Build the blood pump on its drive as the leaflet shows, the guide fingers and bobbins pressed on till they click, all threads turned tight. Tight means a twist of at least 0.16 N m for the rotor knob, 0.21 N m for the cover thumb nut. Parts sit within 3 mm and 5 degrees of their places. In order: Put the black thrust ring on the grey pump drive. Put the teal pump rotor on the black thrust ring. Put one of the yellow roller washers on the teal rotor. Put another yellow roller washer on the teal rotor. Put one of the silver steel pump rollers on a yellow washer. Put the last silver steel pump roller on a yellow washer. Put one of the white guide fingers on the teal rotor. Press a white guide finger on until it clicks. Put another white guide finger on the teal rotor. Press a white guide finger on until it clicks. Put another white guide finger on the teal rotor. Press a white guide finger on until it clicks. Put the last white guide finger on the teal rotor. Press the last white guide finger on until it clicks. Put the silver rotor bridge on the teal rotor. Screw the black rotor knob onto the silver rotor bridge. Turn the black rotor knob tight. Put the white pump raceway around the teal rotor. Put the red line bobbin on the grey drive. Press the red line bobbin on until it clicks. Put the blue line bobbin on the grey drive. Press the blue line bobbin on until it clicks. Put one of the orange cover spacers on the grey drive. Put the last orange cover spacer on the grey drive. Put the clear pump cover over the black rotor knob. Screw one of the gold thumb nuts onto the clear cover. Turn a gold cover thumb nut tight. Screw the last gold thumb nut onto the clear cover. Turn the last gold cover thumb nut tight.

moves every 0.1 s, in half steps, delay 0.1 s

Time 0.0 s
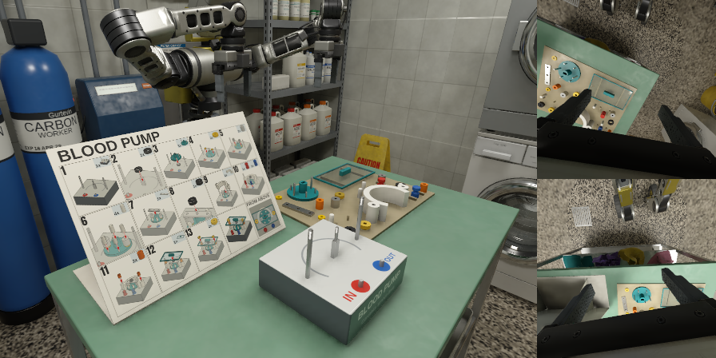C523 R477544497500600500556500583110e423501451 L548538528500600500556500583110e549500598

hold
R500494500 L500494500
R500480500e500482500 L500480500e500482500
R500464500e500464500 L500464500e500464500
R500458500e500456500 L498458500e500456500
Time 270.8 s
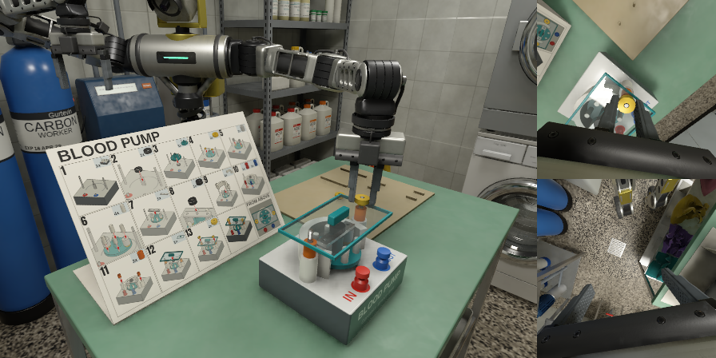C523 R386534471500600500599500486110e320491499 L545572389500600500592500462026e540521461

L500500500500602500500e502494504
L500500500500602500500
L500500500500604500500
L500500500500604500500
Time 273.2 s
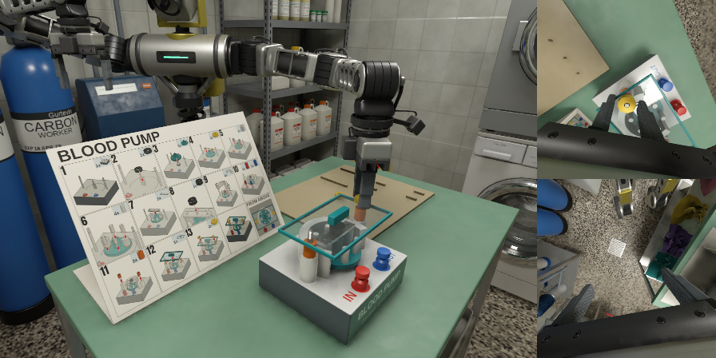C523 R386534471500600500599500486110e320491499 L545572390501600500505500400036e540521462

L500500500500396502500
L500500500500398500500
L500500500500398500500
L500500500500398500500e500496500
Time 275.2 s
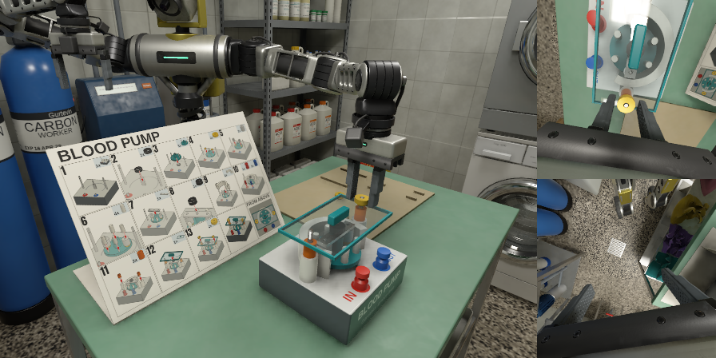C523 R386534471500600500599500486110e320491499 L545572390500600500426500567036e540523461

L500500500500488500464
L500500500500542500500
L498500500500584500500e502492502
L498500500500602500500
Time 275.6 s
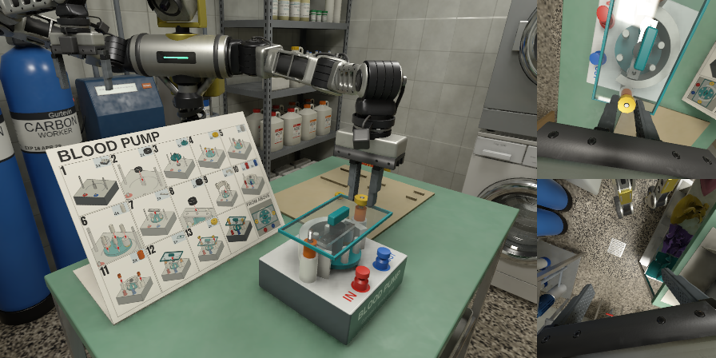C523 R386534471500600500599500486110e320491499 L545572390500600500430500571026e539523461

L498500500500604500500
L498500500500604500500
L498500500500604500500
L498500500500604500500
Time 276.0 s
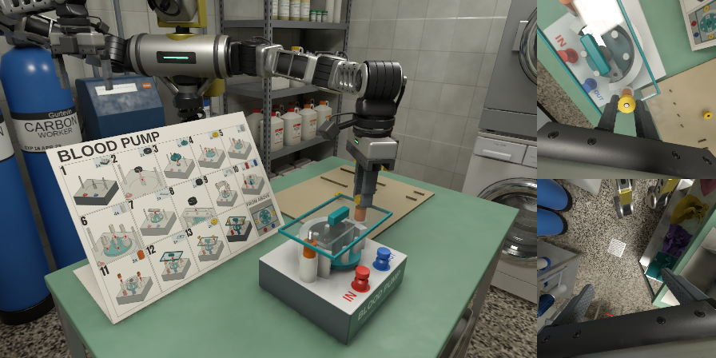C523 R386534471500600500599500486110e320491499 L545572389500600500502500600026e540522461

L498500502500606500500
L498500502500606500500e504492502
L498500502500604500500
L498500502502604500500
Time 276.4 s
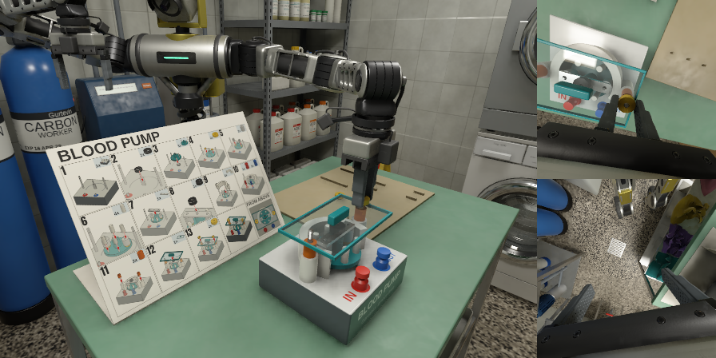C523 R386534471500600500599500486110e320491499 L545572389500600500573500568026e540522461

L498500502502604500500
L498500502500604500500
L500500502500604500500
L500500502500604500500
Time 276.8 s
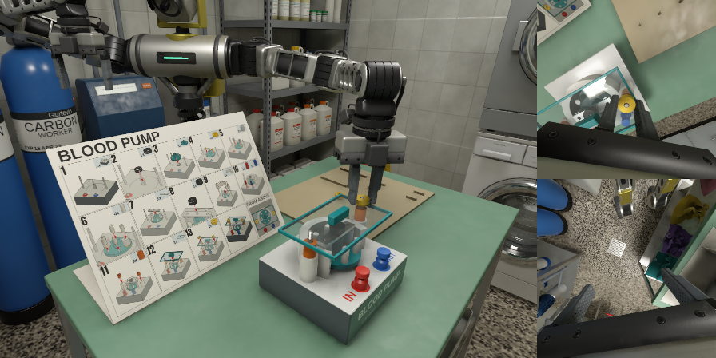C523 R386534471500600500599500486110e320491499 L545572389500600500600500496026e540522461

L500500502500604498500e502494498
L500500502500606498500
L500500502500606498500
L500500502500604498500
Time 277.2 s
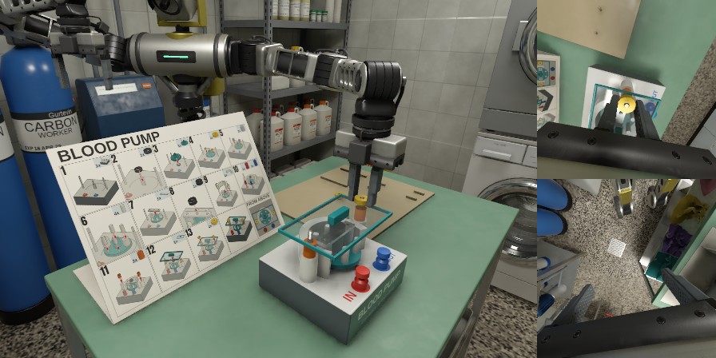C523 R386534471500600500599500486110e320490499 L545572389500600500566500425026e540521461

L500500502500604500500
L500500500500604500500
L500500500500604500500e502492504
L500500500500604500500
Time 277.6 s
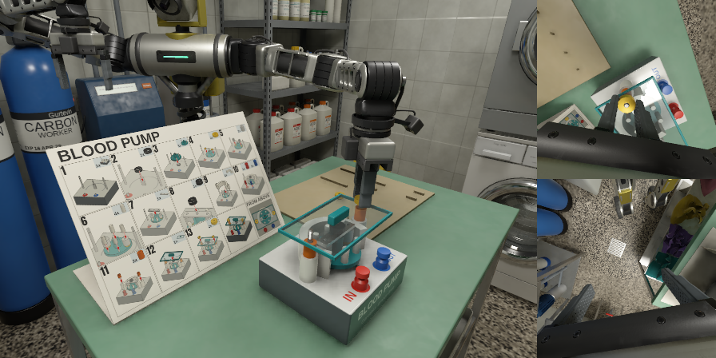C523 R386534471500600500599500486110e320491499 L545572389500600500493500400026e540521461

L500500500500604500500
L500500500500604500500
L500500500500598500500
L500500500498560500500
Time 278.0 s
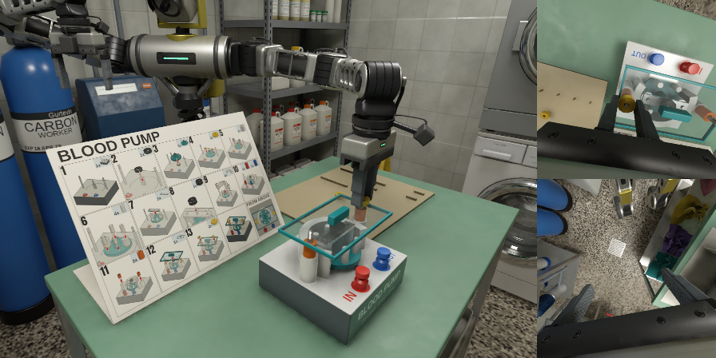C523 R386534471500600500599500486110e321491499 L545572390500600500425500434026e540521461

L500500500498520500500
L500500500500504500500
hold
hold
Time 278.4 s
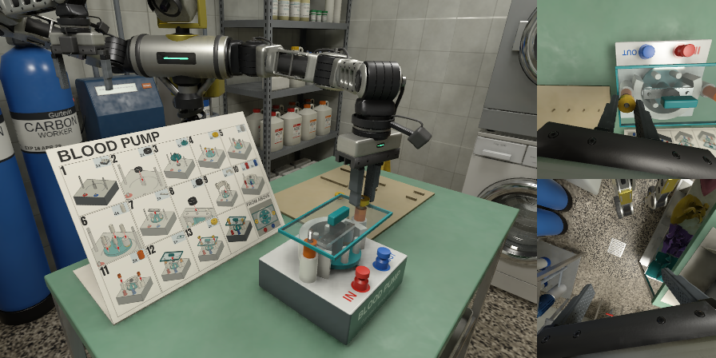C523 R386534471500600500599500486110e321491499 L545572390500600500414500449026e540521462

L500500500500456500510
L500500500500412500500
L500500500500398500500e500496498
L500500500500398500500
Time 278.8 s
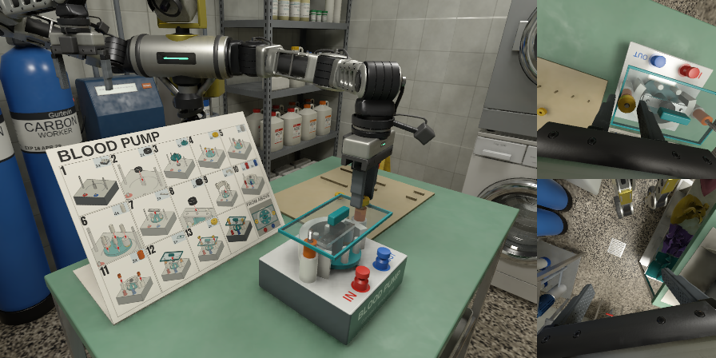C523 R386534471500600500599500486110e321491499 L545572390500600500443500418036e540521462

L500500500500398500500
L500502500500402500500
L500500500500426500500
L500500500500452500500
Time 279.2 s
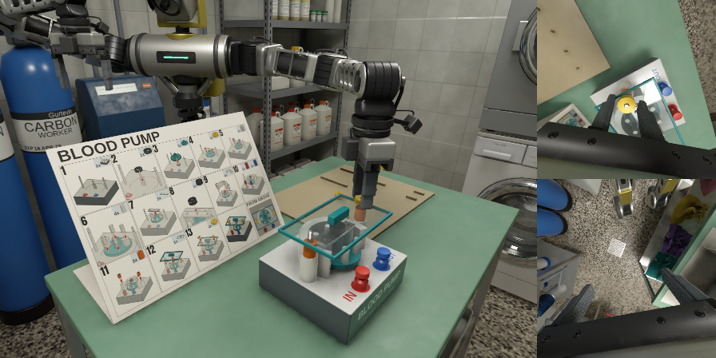C523 R386534471500600500599500486110e320491499 L545572389500600500513500401036e540521462

L500500500500464500500
L500500500500466500500
L500500500500466500500
L500500500500462500500
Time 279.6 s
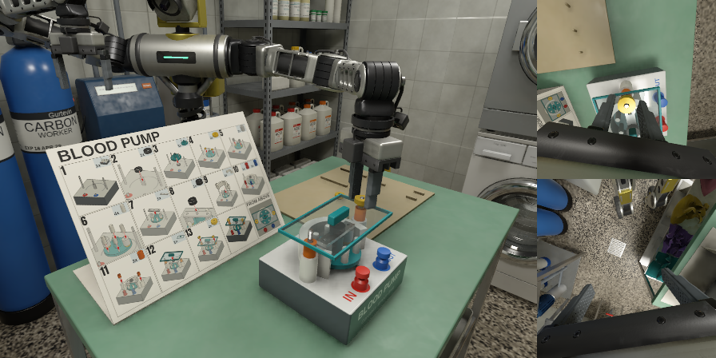C523 R386534471500600500599500486110e320491499 L545572389501600500541499409036e540522462

L500500500500438500500e500496500
L500500500500418502500
L500500500500430502500
L500500500500452500500
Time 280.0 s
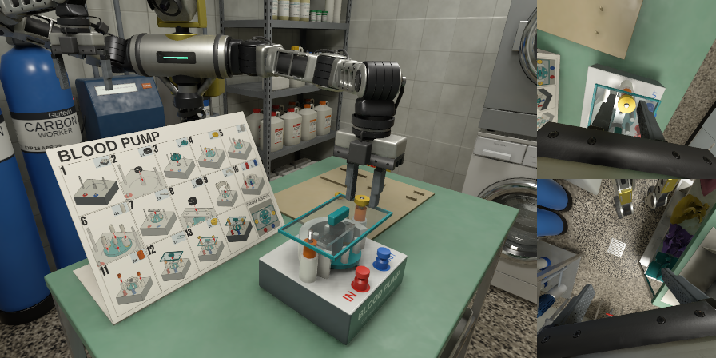C523 R386534471500600500599500486110e320491499 L545572389500600500579500439036e540521461

L500500500500464500500
L500500502500466500500
L500500500500466500500
L500500500500468500500
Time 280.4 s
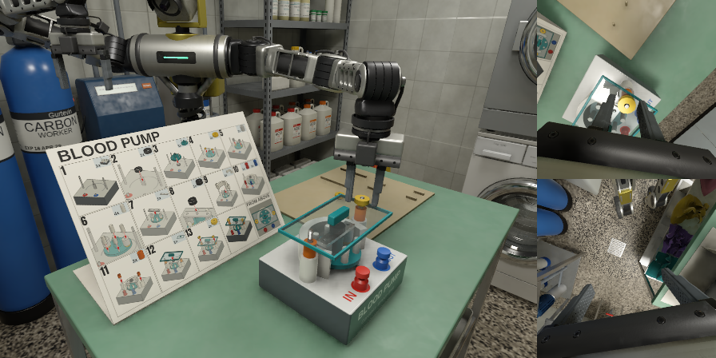C523 R386534471500600500599500486110e320491499 L545572390500600500593500464036e540522461

L500500500500482500500
hold
L500500500500500500500
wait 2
L500500500500504500464
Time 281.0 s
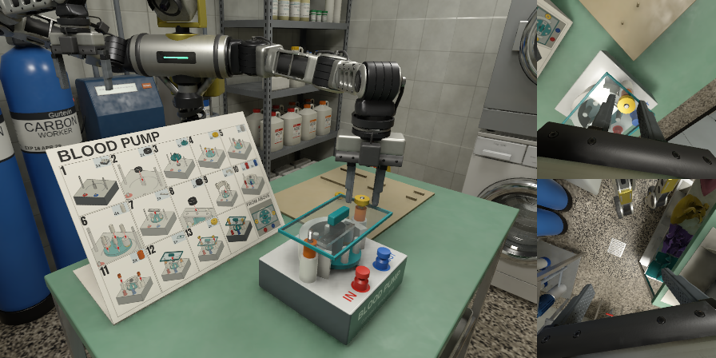C523 R386534471500600500599500486110e320491499 L545572390500600500597500476036e540522461

L500500500500528500500
L500500500500554500500e502492502
L500500500500558500500
L500500500500550500500
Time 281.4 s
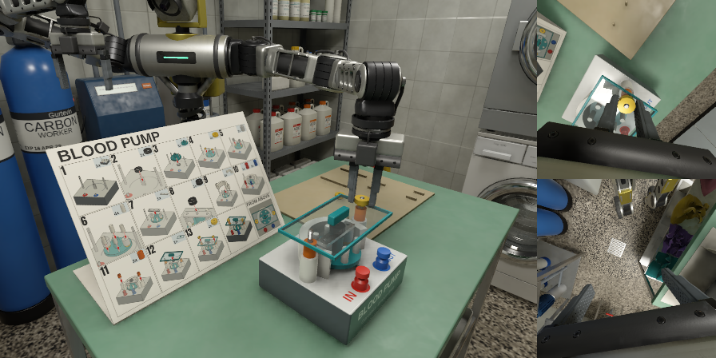C523 R386534471500600500599500486110e320491499 L545572390500600500590500456026e540521462

L498500500500536500500
L498500500500524500500
L498500500500518500500
L500500500500516500500
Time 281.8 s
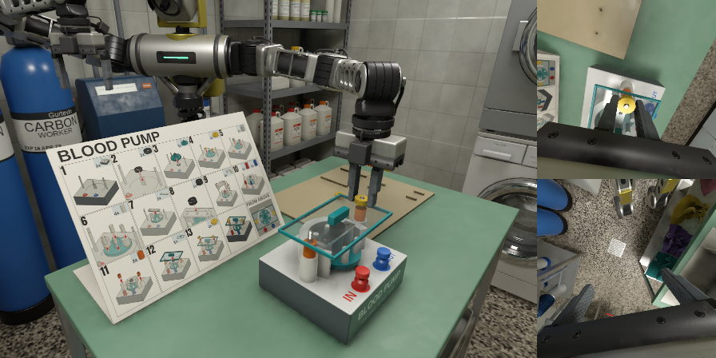C523 R386534471500600500599500486110e320491499 L545572390500600500573500432026e540521462

L500500500500516500500
L498500500500518500500
L498500500500530500500
L498500500500540500500
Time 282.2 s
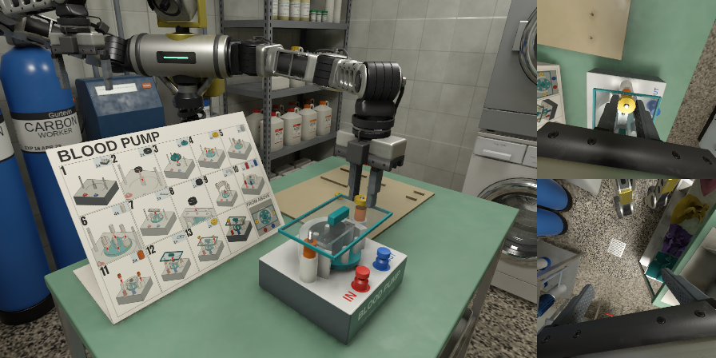C523 R386534471500600500599500486110e320491499 L545572390500600500564500423026e540521462

L498500500500534500500
L498500500500524500500
L498500500500518500500
L498500500500516500500
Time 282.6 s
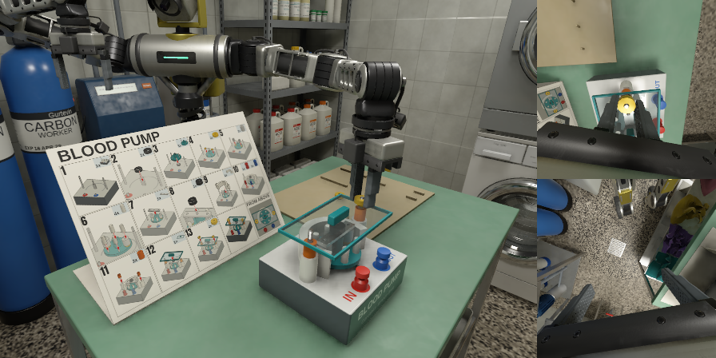C523 R386534471500600500599500486110e320491499 L545572389500600500543500410026e540521462

L498500500500516500500
L498500500500518500500
L498500500500530500500
L498500500500544500500
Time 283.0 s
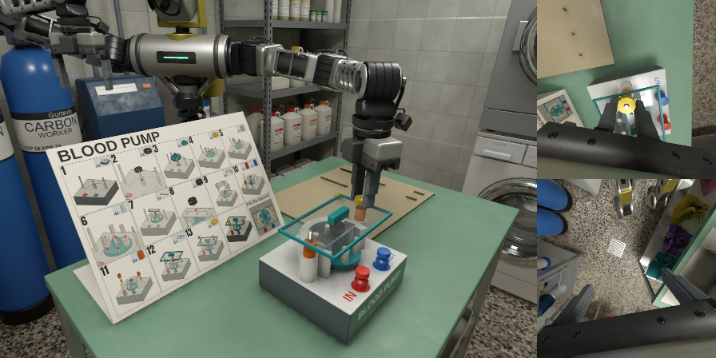C523 R386534471500600500599500486110e320491499 L545572389500600500531500405026e540521462

L498500500500550500500
L498500500500548500500
L500500500500494500500
hold
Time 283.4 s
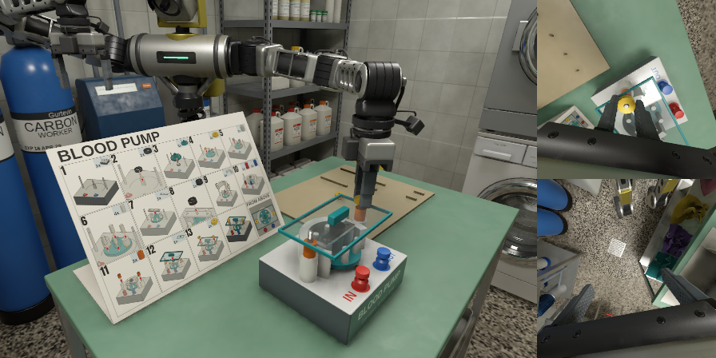C523 R386534471500600500599500486110e320491499 L545572389500600500498500400026e540521461

hold
hold
hold
L500500500500514500500
L500500500500528500500
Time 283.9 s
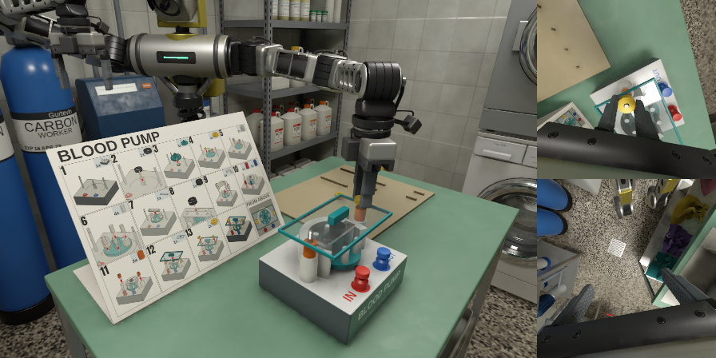C523 R386534471500600500599500486110e320491499 L545572389500600500508500400026e540522461

L500500500500530500500
L500500500500524500500
L500500500500516500500
hold
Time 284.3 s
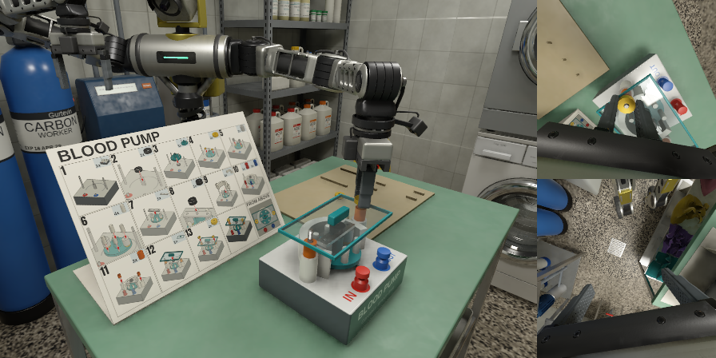C523 R386534471500600500599500486110e320491499 L545572389500600500491500400026e540522461

hold
L500500500500502500510
hold
hold
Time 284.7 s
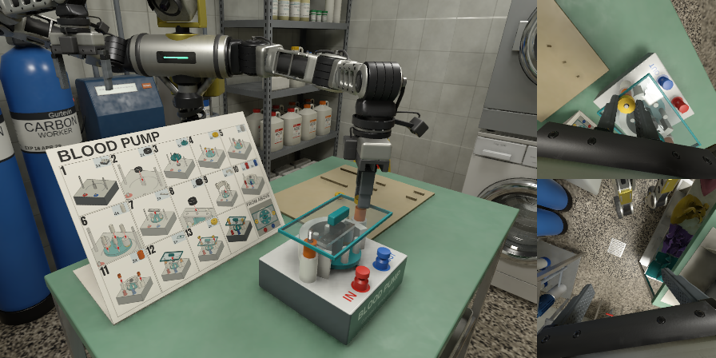C523 R386534471500600500599500486110e320491499 L545572389500600500489500401034e540522461

hold
L500498500
L500488500
L500474504
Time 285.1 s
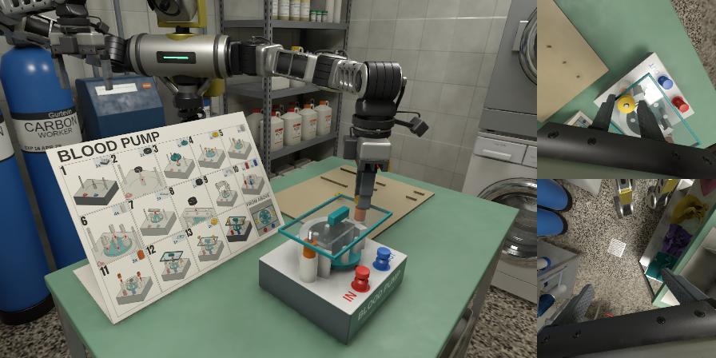C523 R386534471500600500599500486110e320491499 L545572389500600500488500401036e540522461

L503466524500492500500
L506468548500484500500
L510492574500476500500
L511520590500470500500e569506586
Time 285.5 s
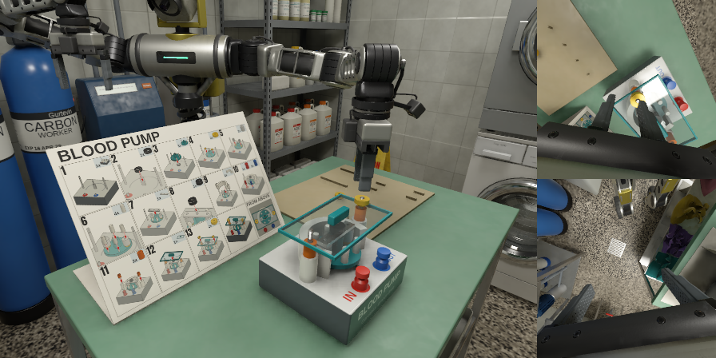C523 R386534471500600500599500486110e320491499 L545565397500600499496499400036e545520466

L511538596500468500500e563500594
L509546596500466502500
L509550596502466502500
L511550596502468502500
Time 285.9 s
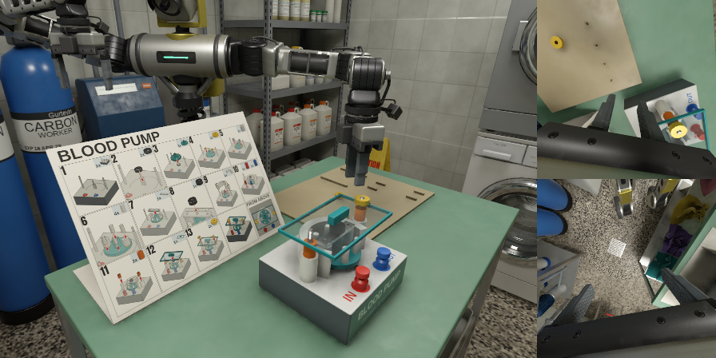C523 R386534471500600500599500486110e320491499 L548574418500600499521499402036e559521487

L511550596500468502500
L511548596500468500500
L509548596502468500500
L509548594502468502500
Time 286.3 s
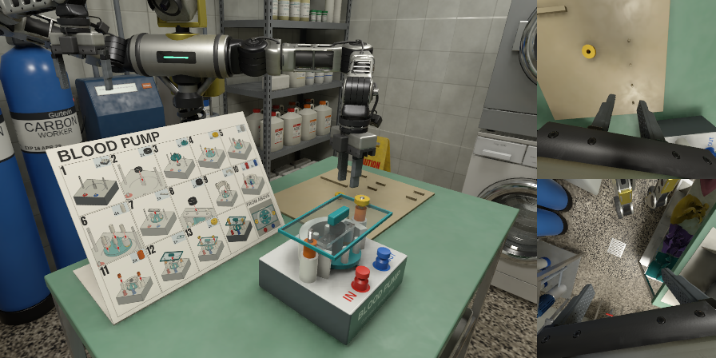C523 R386534471500600500599500486110e320491499 L550585439501600499545499411036e565516506

L511546592500470502500e502476572
L511546588500470500500e498476564
L506546570500476500500
L506546550502484500500
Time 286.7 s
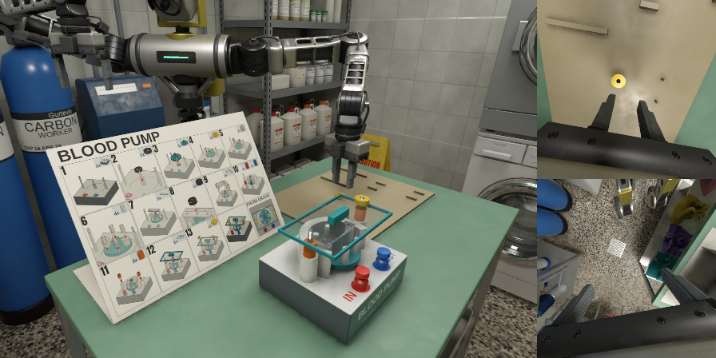C523 R386534471500600500599500486110e320491499 L552595459500600499564499424036e566510522

L503532526
L502516508500498500500
L500506500
hold
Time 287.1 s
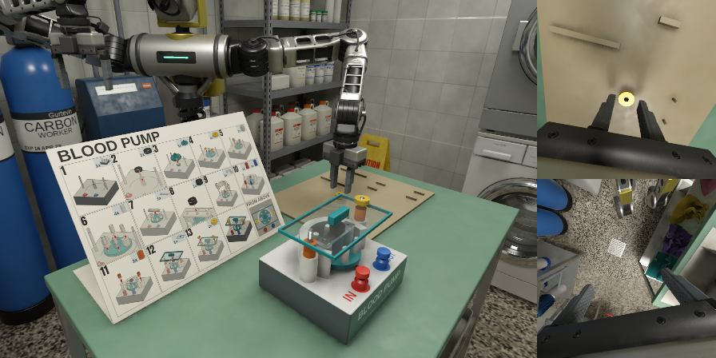C523 R386534471500600500599500486110e320491499 L553601464500600500568500427036e565508524

hold
hold
L502518500
L502534500
L500526500
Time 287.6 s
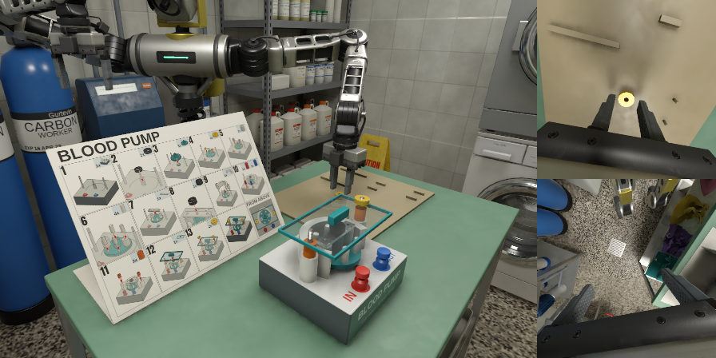C523 R386534471500600500599500486110e320491499 L553603464500600500568500427036e566509523

L498510500500502502500
hold
hold
hold
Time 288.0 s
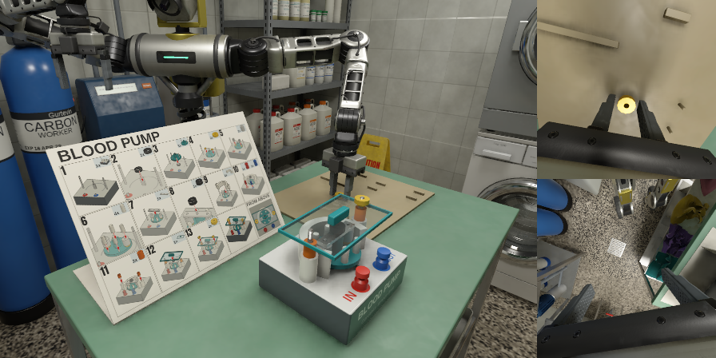C523 R386534471500600500599500486110e320491499 L553606464499600500568500426036e566510521

L502500500500500500463
hold
L500500500
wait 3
L500472500
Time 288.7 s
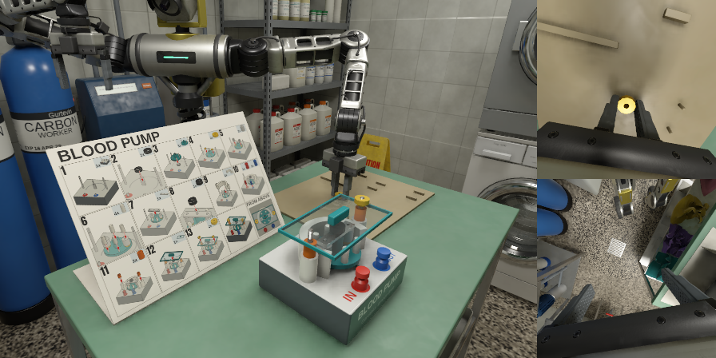C523 R386534471500600500599500486110e320491499 L553606464499600500568500426026e566510521

L500442500
L500424500
L500418500e493490534
L500426500e495498532
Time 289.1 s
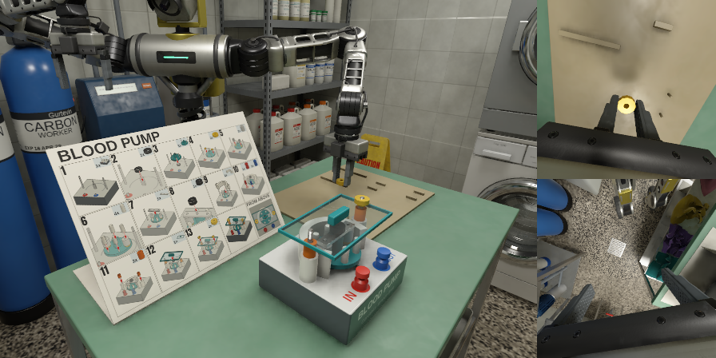C523 R386534471500600500599500486110e320491499 L553593464500600500568500426026e565507526

L498440500e497500522
L500466500e496494508
hold
hold
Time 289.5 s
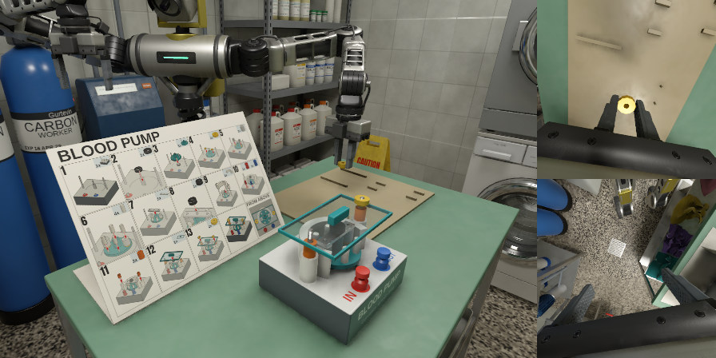C523 R386534471500600500599500486110e320491499 L553583464499600500568500426026e564506532

hold
B500500499
B500500492
B500500478
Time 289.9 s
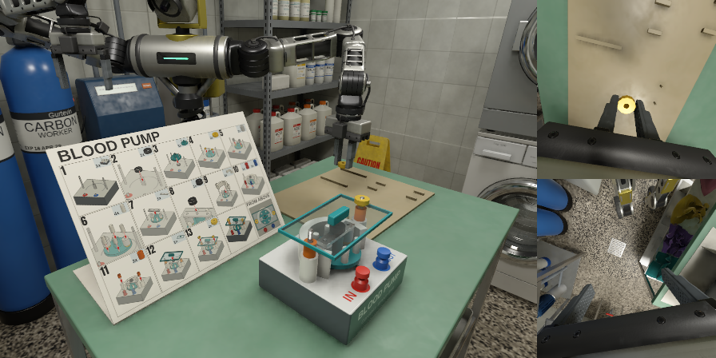C523 R386534471500600500599500486110e320491499 L553583464499600500567500426026e564506532

L498500498 B500500462
B500500448
R498500502 L498498498 B500500439
R498500502 B500500433
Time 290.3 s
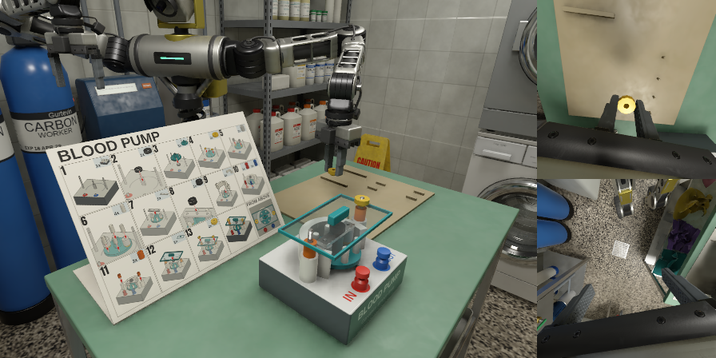C523 R377534478500600500596500473110e317491512 L542583449499600500557500418026e563506518

B500500432
B500500434
B500500441
B500500451
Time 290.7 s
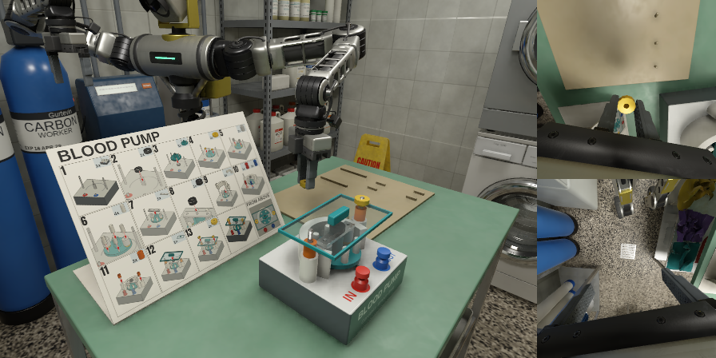C523 R366534492500600500589500454110e314491538 L521583430499600500539500408026e556506492

B500500464
B500500479
R502500498 L502500500
L504500502
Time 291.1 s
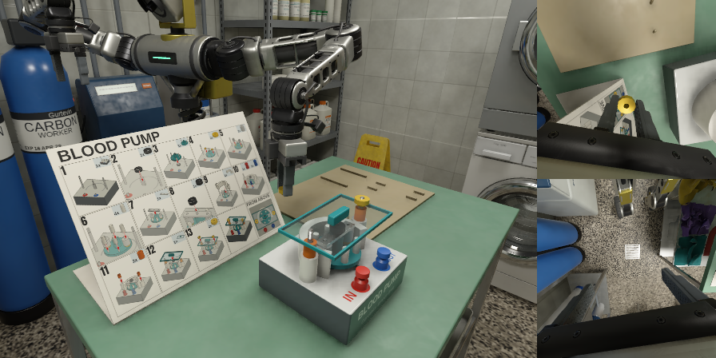C523 R362534499500600500584500446110e315491552 L511583422500600500530500405026e550506479

hold
L500500500
hold
hold
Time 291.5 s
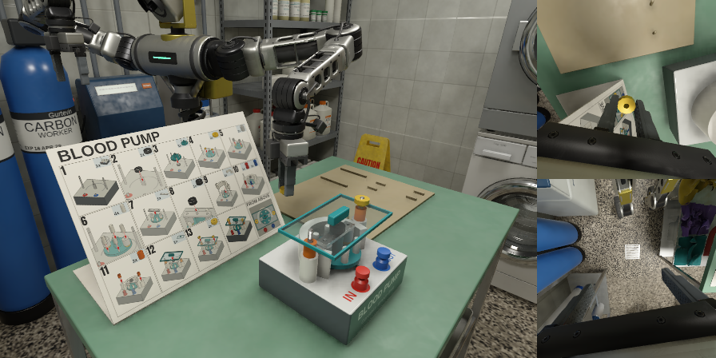C523 R362534499500600500584500446110e315491552 L511583423499600500530500405026e550505480

hold
L501488476500492500500
L504478448500484500500
L508472430500478500500
L507466420500476500500
